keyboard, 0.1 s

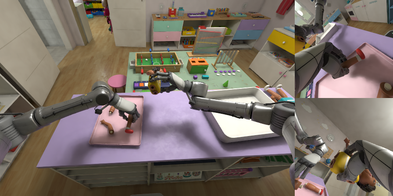R 41 426 502, -91 40 13, -40 -92 5, 66, tips 12 8 134, 25 90 136, 7 90 135, -11 47 61. L -95 585 399, 5 100 5, -99 4 11, 19, tips 15 -32 134, 25 -67 135, 7 -68 135, -11 -46 61. Base. Head -3 46. Camera 1389, 0 72 69, 100 0 0

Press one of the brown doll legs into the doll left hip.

R> a2 f10 i2 e2 j1 x15 L> d18 r14 s3 i2 e2 l4 x15
